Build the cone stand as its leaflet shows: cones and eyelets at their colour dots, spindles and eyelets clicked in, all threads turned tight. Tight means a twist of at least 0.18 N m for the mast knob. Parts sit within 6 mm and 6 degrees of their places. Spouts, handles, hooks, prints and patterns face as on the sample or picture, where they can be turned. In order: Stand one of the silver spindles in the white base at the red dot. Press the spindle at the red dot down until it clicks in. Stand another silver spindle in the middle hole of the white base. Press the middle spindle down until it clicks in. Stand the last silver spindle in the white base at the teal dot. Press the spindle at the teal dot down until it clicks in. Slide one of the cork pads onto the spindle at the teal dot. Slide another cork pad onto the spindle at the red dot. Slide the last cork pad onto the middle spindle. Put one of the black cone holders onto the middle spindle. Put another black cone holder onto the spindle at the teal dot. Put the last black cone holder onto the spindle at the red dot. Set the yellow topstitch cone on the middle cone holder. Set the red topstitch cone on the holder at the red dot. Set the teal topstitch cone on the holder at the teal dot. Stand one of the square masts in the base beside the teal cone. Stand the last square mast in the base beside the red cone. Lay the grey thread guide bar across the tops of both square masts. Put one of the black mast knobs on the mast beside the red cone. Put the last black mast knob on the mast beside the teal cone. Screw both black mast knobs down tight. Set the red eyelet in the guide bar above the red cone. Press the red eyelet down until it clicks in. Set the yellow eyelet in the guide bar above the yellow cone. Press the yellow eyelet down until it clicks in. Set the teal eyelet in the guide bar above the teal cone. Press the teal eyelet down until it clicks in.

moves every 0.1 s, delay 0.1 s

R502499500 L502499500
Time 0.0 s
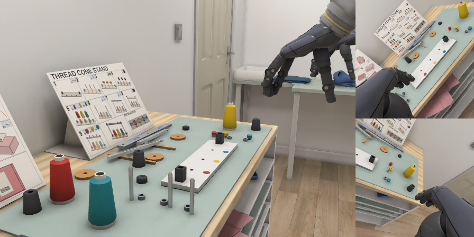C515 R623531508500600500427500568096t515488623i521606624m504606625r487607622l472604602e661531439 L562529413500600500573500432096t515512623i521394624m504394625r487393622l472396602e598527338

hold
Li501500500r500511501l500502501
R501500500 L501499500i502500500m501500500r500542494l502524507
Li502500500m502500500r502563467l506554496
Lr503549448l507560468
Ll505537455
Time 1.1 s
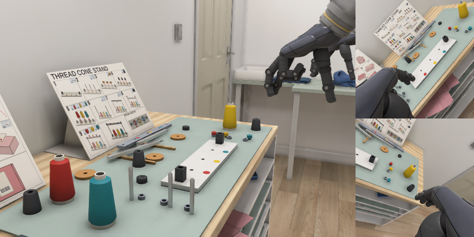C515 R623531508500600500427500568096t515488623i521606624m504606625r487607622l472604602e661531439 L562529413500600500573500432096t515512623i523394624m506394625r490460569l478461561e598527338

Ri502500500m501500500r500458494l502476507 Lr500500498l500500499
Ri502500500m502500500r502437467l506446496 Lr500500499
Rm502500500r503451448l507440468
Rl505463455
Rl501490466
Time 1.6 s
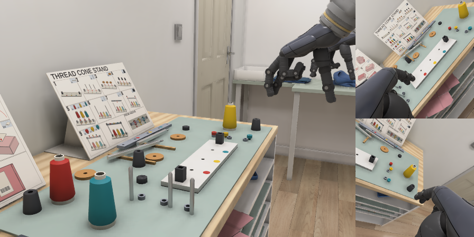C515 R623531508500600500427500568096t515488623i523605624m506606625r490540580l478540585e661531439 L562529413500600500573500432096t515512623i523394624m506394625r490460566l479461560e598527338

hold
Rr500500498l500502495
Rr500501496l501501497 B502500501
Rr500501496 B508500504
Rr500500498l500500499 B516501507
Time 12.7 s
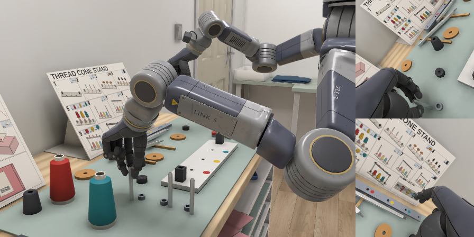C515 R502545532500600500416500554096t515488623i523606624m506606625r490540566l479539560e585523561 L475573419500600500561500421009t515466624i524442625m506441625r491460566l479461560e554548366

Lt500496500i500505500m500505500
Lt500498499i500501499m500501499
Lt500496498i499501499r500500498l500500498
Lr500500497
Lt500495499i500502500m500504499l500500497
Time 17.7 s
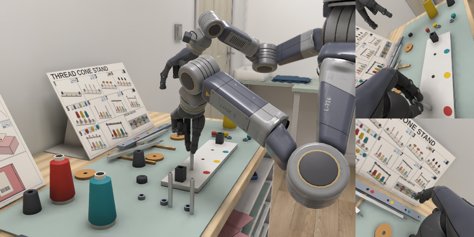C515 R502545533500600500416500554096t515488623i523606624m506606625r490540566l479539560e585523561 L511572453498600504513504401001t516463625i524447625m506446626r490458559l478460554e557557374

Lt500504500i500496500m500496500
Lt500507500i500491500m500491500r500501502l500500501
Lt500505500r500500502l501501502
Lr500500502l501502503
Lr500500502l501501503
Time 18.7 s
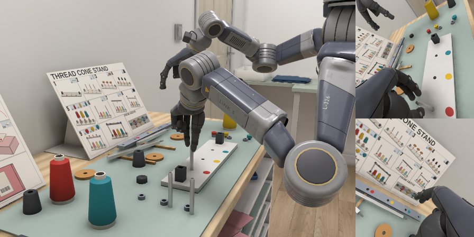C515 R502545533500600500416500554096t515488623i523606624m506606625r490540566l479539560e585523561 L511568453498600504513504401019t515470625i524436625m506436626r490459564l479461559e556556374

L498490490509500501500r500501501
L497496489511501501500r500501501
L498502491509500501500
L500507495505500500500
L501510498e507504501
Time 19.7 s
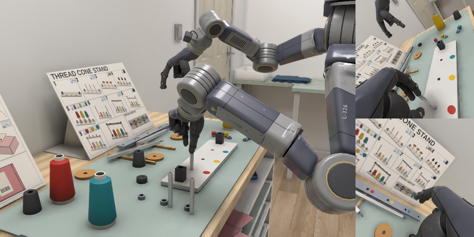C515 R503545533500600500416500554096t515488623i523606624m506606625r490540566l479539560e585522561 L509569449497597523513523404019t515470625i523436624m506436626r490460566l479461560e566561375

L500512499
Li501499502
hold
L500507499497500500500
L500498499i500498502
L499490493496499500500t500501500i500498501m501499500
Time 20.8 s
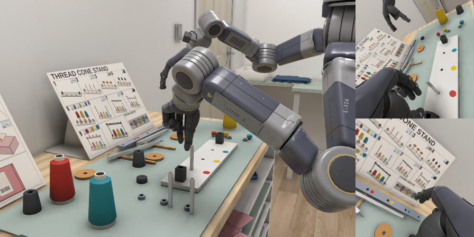C515 R502545533500600500416500554096t515488623i523606624m506606625r490540566l479539560e585523561 L505562436498599514519515403022t515471625i524434626m507435626r490460566l479461560e563555368

L487496455493494498500e499485485
L488497457493494498500e499485486
L491500467494496499500e500489490
L496507482497498500500
L499508494499499500500
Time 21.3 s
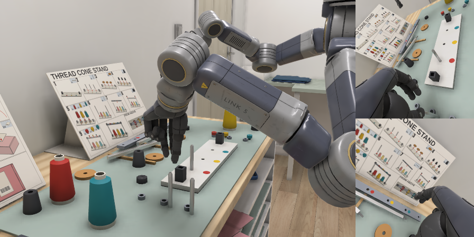C515 R502545532500600500416500554096t515488623i523606624m506606625r490540566l479539560e585522561 L498561414500600502529502404021t515471625i524434625m507435626r490460566l479461560e563548360

L501504499
hold
hold
L502505501499500500500
L502511501499500501500
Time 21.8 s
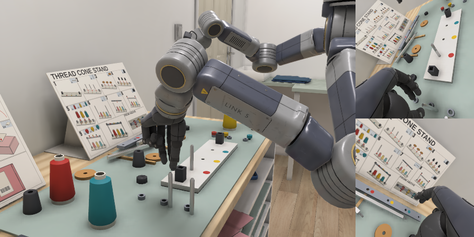C515 R502545533500600500416500554096t515488623i523606624m506606625r490540566l479539560e585523561 L497564411500600501530501405021t515471625i524434625m507435626r490460566l479461560e564548361

L502514501
L502514501
L501511500
L501508500t500495500i500504500m500505500
L501506500t500494500i500505500m500506500
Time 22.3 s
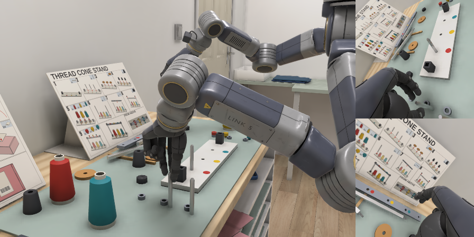C515 R502545532500600500416500554096t515488623i523606624m506606625r490540566l479539560e585523561 L497571411500600500530500405021t515471625i524434625m507435626r490460566l479461560e567552363

L501504500i500505500m500506500
Lt500495500i500505500m500506499
Lt500495500i500505500m500506499
Lt500495500i500505500m500506500
Lt500500499i500506500m499500500
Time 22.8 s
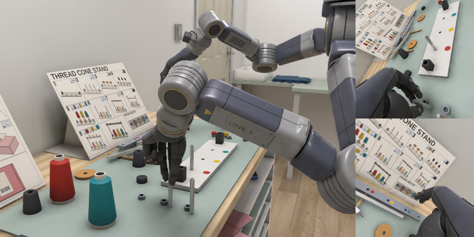C515 R502545532500600500416500554096t515488623i523606624m506606625r490540566l479539560e585523561 L497573411500600500530500405006t515464625i524442626m507444625r490460566l479461560e568553363

Li500506500
Lt500495498i499501499m499504498
Lt500492499i499500499r500500498l500499498
Lt501493499r500500497l501500497
Lt500495499i500501499l501500497
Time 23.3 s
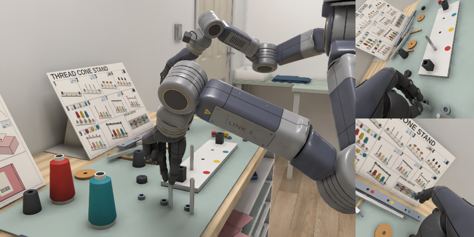C515 R502545532500600500416500554096t515488623i523606624m506606625r490540566l479539560e585523561 L497573411500600500530500405001t515462624i524446625m506445625r490460565l479461559e568553363

Li499503499r500500497l500500498
Ll500499498
hold
L501498501
L501490501
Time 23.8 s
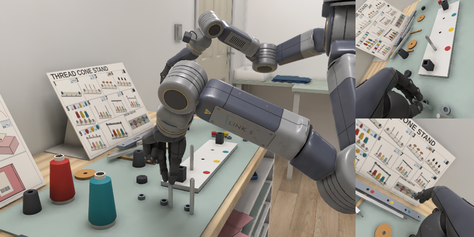C515 R502545532500600500416500554096t515488623i523606624m506606625r490540566l479539560e585523561 L497573411500600500530500405000t515461624i523446625m506446626r491460561l479460555e568553363

L503483503
L512484512501503500500e497496496
L521489522503507500500e502502501
L529494531505510500500e506509507
L533497537506511500500e508513511
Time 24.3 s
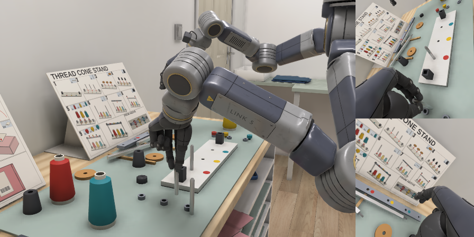C515 R502545532500600500416500554096t515488623i523606624m506606625r490540566l479539560e585523561 L501567416500600502525502403001t515461624i523446625m506446626r491460561l479460555e567552363

L532499540506511501500e506514513
L529499542506512501500e502512514
L522499545507512500500e493509514
L514499548507512500500t499496499i500501499m500504498r499499499e483505513
L506499550506512500500e474501513
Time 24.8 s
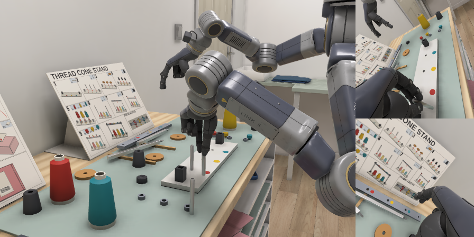C515 R502545533500600500416500554096t515488623i523606624m506606625r490540566l479539560e585523561 L516566435500599512506512401001t515461624i523446625m506446626r491460561l479460555e569558369

L500499550506512500500e469498515
L498499549507511501500e469496516
L498500544506510501500t499495498l500500499
L499504529504507501500m500505498
L500509513r500499499
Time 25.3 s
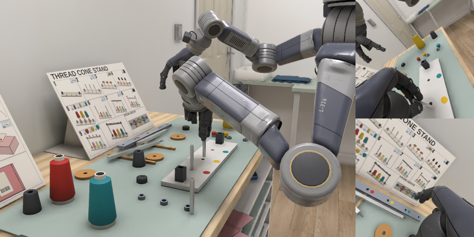C515 R502545533500600500416500554096t515488623i523606624m506606625r490540566l479539560e585523561 L519566465505597523482524405001t515461624i524446625m506446625r490459560l479460555e554557378

L501507504m500504498
L500502500501500500500t499496499
hold
Lr500501501
hold
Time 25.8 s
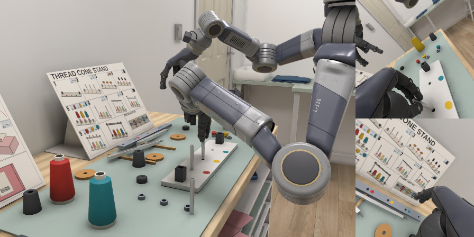C515 R502545533500600500416500554096t515488623i523606624m506606625r490540566l479539560e585523561 L519569469506597526479526406001t515462624i524446625m506446625r490458560l478460554e553558380

hold
hold
hold
L501500499
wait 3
L501500500
L501501499
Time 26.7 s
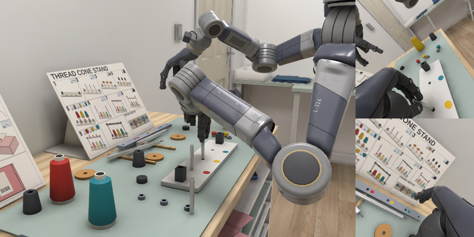C515 R502545533500600500416500554096t515488623i523606624m506606625r490540566l479539560e585523561 L519569469506597526479526406001t515462624i524446625m506446625r490459560l478460554e554558380

L502502499
L502502499
L501501499
L500501498499500500500
L501500500496500501500
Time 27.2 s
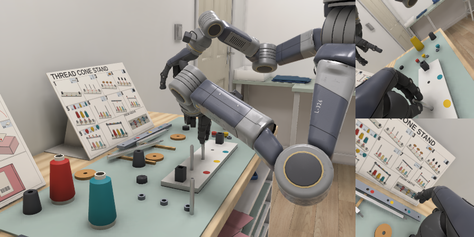C515 R502545533500600500416500554096t515488623i523606624m506606625r490540566l479539560e585523561 L519570468505597526479526406001t515462624i524446625m506446625r490459560l478460554e554559380

L502499503493500502500
L503499508489500503500
L504499512487500503500
L504501512488500503500
L503502510490500503500
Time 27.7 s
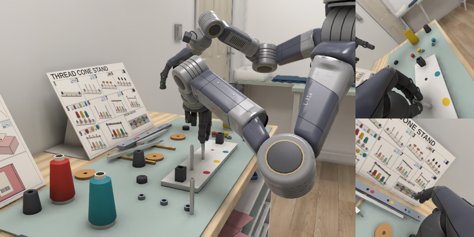C515 R502545533500600500416500554096t515488623i523606624m506606625r490540566l479539560e585523561 L519570470502599510478510403001t515462624i524446625m506446625r490459560l478460554e546554381

hold
L502500501499500501500
hold
hold
L501501500500500500500t500496499m500503499
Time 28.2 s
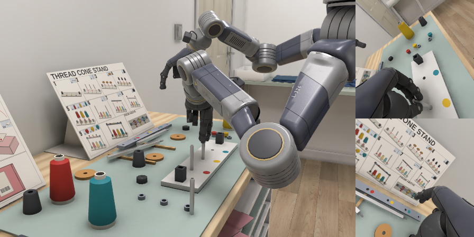C515 R502545533500600500416500554096t515488623i523606624m506606625r490540566l479539560e585523561 L520571473498600501478501402001t515462624i524446625m506446625r490459560l478460554e541551383

L501502500t500499500i500501500m500501500
L501502500t500501500i500499500m500499500
Lt500502500i500498500m500498500
Lt500503500i500496500m500497500
Lt500504500i500495500m500496500
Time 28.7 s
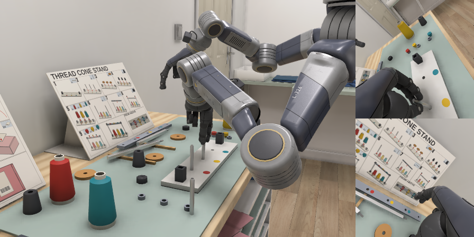C515 R502545533500600500416500554096t515488623i523606624m506606625r490540566l479539560e585523561 L520572473498600501478501402003t515463625i524445625m506445626r490459560l478460554e541552383

Lt500507500i500492501m500492500r500500502l500500502
Lr500501504l500500503
Li500497500r500501504
L501498500i500499500r500500502
L501490500r500500502l500500502
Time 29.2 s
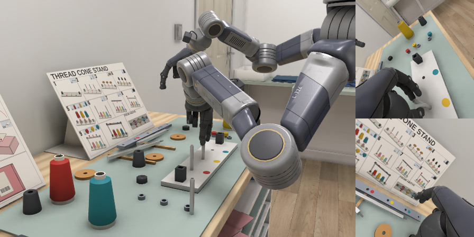C515 R502545533500600500416500554096t515488623i523606624m506606625r490540566l479539560e585523561 L520572473498600501478501402019t515470625i524436626m506437626r490460563l478460557e541552383

L501483499e490490499
L499484497504500499500
L496488494509500498500l501501501
L494494491512500497500
L494499490512500497500
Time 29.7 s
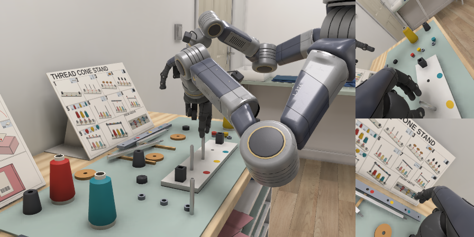C515 R502545533500600500416500554096t515488623i523606624m506606625r490540566l479539560e585523561 L519566472500600507478507403020t515471625i524436626m506436626r490460566l478460559e541551382

L497504493508500498500
L499508497504500499500
L500510500
L501510500
L501510500
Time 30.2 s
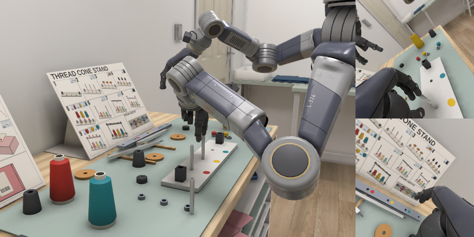C515 R502545533500600500416500554096t515488623i523606624m506606625r490540566l479539560e585523561 L517568469504598521479521405020t515471625i524436626m506436626r490460566l479461560e549556381

L501513499
hold
Li500499501
hold
L500512500497501500500
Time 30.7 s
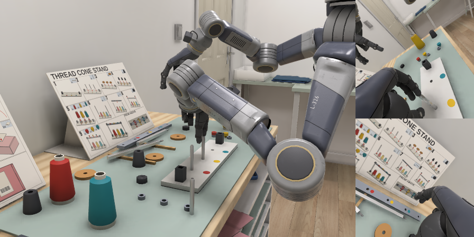C515 R502545533500600500416500554096t515488623i523606624m506606625r490540566l479539560e585523561 L517569469504597523479523405020t515471625i523436625m506436626r490460566l479461560e551557381

hold
hold
L501502500
L500492497t500501500i501498502m500499500
L499485485496499501500i501498502e494490490
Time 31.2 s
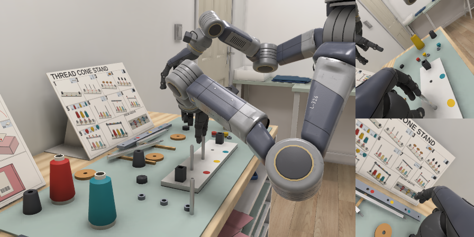C515 R502545533500600500416500554096t515488623i523606624m506606625r490540566l479539560e585523561 L517568469505597522479522405020t515471625i523436625m506436626r490460566l479461560e550557381

L499480471496497501500i500499500e500488483
L499484458496496501500i499501499e508491480
L498491451495496501500e514494480
L496495449495496500500e515494481
L495497449495497500500e516494482
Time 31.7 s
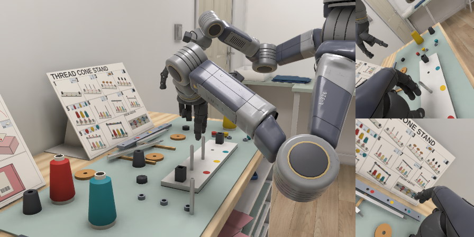C515 R502545532500600500416500554096t515488623i523606624m506606625r490540566l479539560e585523561 L515561452502599515484515403022t515472625i523435626m506435626r490460566l479461560e552553372

L495499449495497500500e516494483
L496499449495497500500e515493484
L496499449495496500500e514492485
L496499450495496500500e513492486
L496500451495496501500e511491487
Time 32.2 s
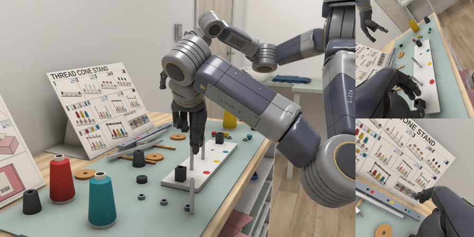C515 R502545533500600500416500554096t515488623i523606624m506606625r490540566l479539560e585523561 L511560423501600507491507401022t515472625i523435626m506435626r490460566l479461560e562550363

L496501456495496501500e510491488
L498505471496498500500
L499509486498499500500
L501507496
hold
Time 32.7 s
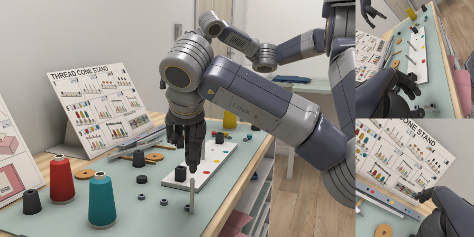C515 R502545532500600500416500554096t515488623i523606624m506606625r490540566l479539560e585523561 L508563404500600501496500400022t515472625i523435626m506435626r490460566l479461560e567547358

hold
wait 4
L501499501
hold
hold
L501506500
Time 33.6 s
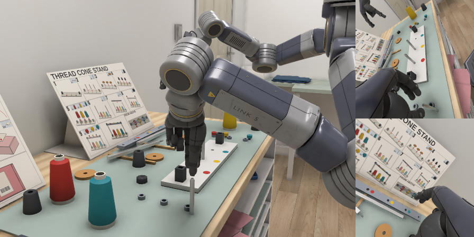C515 R502545532500600500416500554096t515488623i523606624m506606625r490540566l479539560e585523561 L508563404500600500496500400022t515472625i523435626m506435626r490460566l479461560e567547358

L501512500
L501514500
L502514501
L502512501499500500500
L501509500t500495500i500505500m500505500
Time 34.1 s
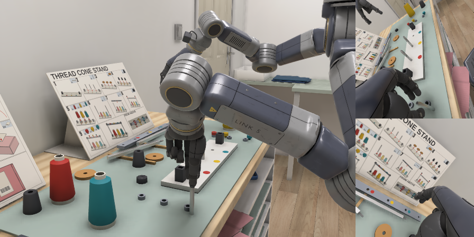C515 R502545532500600500416500554096t515488623i523606624m506606625r490540566l479539560e585523561 L508570404500600500496500400022t515472625i523435626m506435626r490460566l479461560e570550360

L501506500t500494500m500506500
L501503501t500494500i500506500m500506500
L501501500t500494500i500506500m500506500
Lt500495500i500506500m500506500
Lt500494500i500506500m500506500
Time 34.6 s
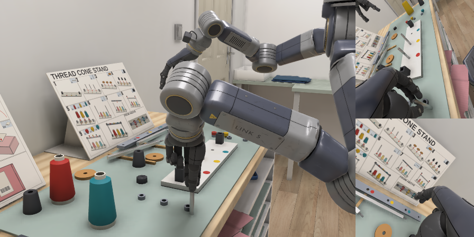C515 R502545532500600500416500554096t515488623i523606624m506606625r490540566l479539560e585523561 L508573404500600499496499400008t515465625i523442626m506442626r490460566l479461560e570552361

Lt500497499m500503499
Lt501494498i500502499m500502498r500500499l500500499
Lt501493497i499502498m500503498r500500497l500500497
Lt501492497i499503498m500504498
Lt500493498r500500497l501500497
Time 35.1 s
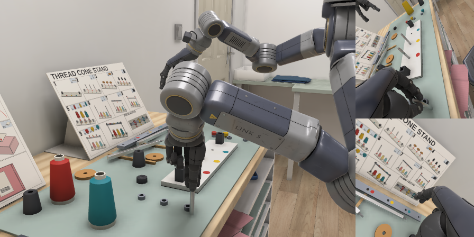C515 R502545532500600500416500554096t515488623i523606624m506606625r490540566l479539560e585523561 L508573403500600499496499400001t516461624i524445625m507445626r490460564l479461558e570552361

Li499505499r500500497
hold
Lr500499498l500499498
hold
L502498501
L502490501i499503499r500499499
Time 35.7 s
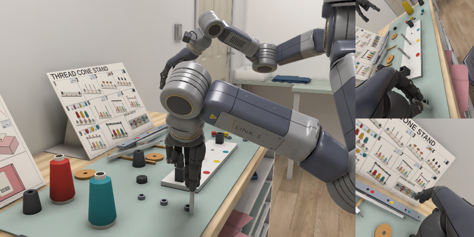C515 R502545532500600500416500554096t515488623i523606624m506606625r490540566l479539560e585523561 L508573403500600499496499400001t516462624i524446626m507446625r490460560l479460554e570552361

L502482503
L508484514502501500500
L516490527503502500500e501504504
L521494539504502500500e504509509
L524497544504502500500e504513513
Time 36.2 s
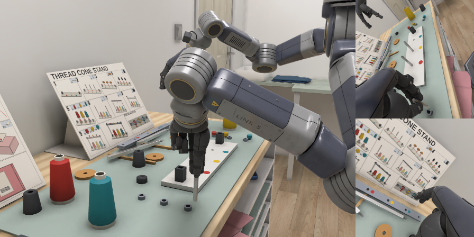C515 R502545532500600500416500554096t515488623i523606624m506606625r490540566l479539560e585523561 L511567409500600502494502400001t516462624i524446626m507446625r490459559l479460554e570551361

L525499546504503499500
L525499546505503499500
L523499547505503500500
L520499548505503500500e496511516
L515499549505503499500e489507514
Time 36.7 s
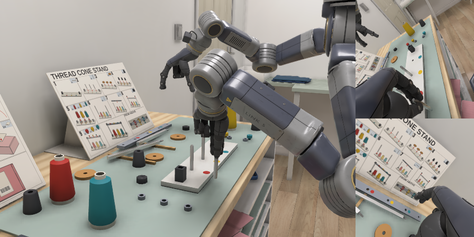C515 R502545533500600500416500554096t515488623i523606624m506606625r490540566l479539560e585523561 L524566432502600509490509401001t516462624i524446626m507446625r490459559l479460554e571559370

L509499550505503499500e482505515
L503499551505503500500e476502515
L499499551505503500500e471499516
L497499551505503500500e469497517
L496499551505502500500
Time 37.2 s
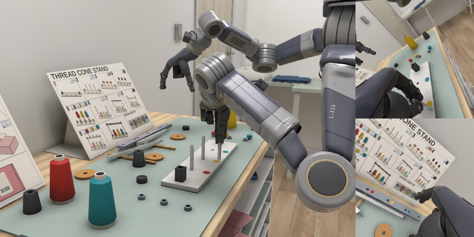C515 R502545533500600500416500554096t515488623i523606624m506606625r490540566l479539560e585523561 L530566460504598517484517403001t516461624i524446626m507446625r490459559l479460554e561561378

L495499549505502500500t499493498i500504498
L496500544505502500500
L497505529503501501500
L498510514502501501500
L499507504
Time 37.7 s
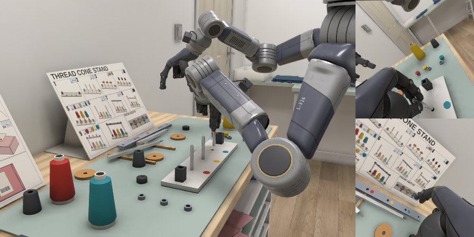C515 R502545533500600500416500554096t515488623i523606624m506606625r490540566l479539560e585523561 L528567487506597524480525405000t515461624i524447625m507446626r490459559l479460554e547559389

hold
hold
L501499500
hold
L501501499
L501502498
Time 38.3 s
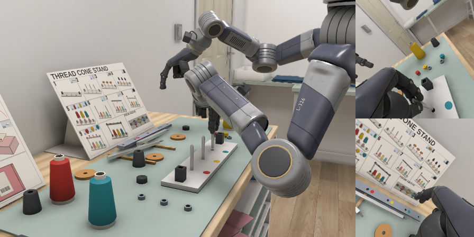C515 R502545533500600500416500554096t515488623i523606624m506606625r490540566l479539560e585523561 L528569488506597525479526406000t515461624i524447625m507446626r490459559l479460554e548560390

L501502499
L501502499
L500501498
L500501498
L501500500497500501500
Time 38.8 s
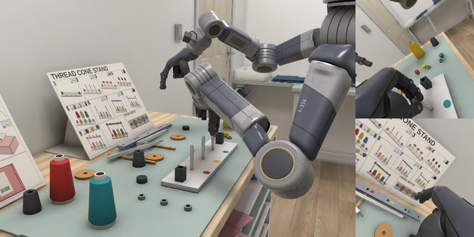C515 R502545533500600500416500554096t515488623i523606624m506606625r490540566l479539560e585523561 L528570488506597526479526406000t515461624i524447625m507446626r490459559l479460554e549561390

L502500503493500502500
L503499507489500503500
L504500511487500503500e467480511
L503501512488499503500
L503501509491499502500
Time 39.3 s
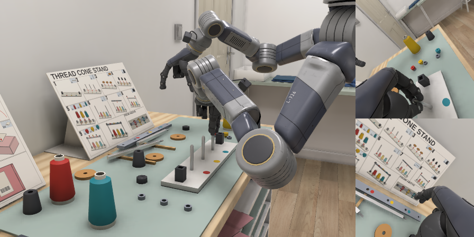C515 R502545533500600500416500554096t515488623i523606624m506606625r490540566l479539560e585523561 L529571490502599511478511403000t515461625i524447625m507446626r490459559l479460554e540555393

L502500505495500501500
hold
hold
L501500499
Lt500495499i499502500m499503499
